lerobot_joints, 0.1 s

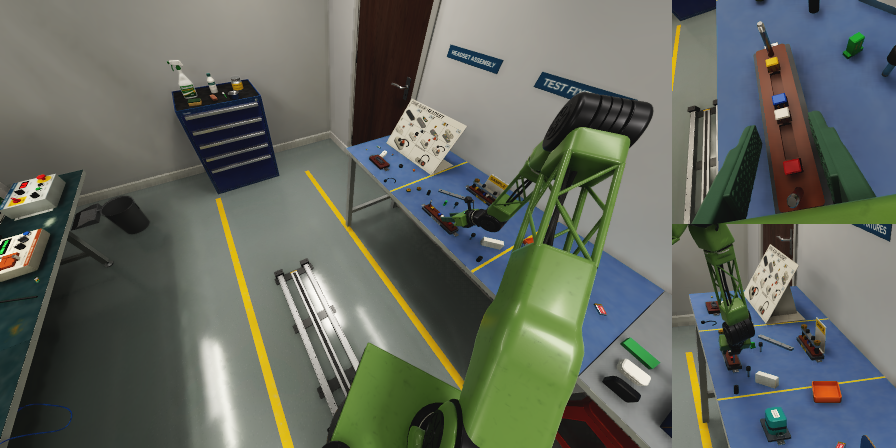R joints 4 61 105 -72 -40 -161, 941 83 45, 42 59 -69, 81 -59 -1, 47. Torso joints 816. Base. Camera 8 229 892, 58 29 -76, 45 -89 0
{"j1.pos": 4.3, "j2.pos": 61.1, "j3.pos": 105.0, "j4.pos": -72.3, "j5.pos": -40.4, "j6.pos": -160.8, "grip.pos": 45, "t1.pos": 815.7, "forward.pos": 0.0, "left.pos": 0.0, "turn_left.pos": 0.0}

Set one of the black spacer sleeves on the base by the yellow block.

{"j1.pos": 1.6, "j2.pos": 58.8, "j3.pos": 102.9, "j4.pos": -77.0, "j5.pos": -31.8, "j6.pos": -147.1, "grip.pos": 31, "t1.pos": 815.5, "forward.pos": 0.0, "left.pos": 0.0, "turn_left.pos": 0.0}
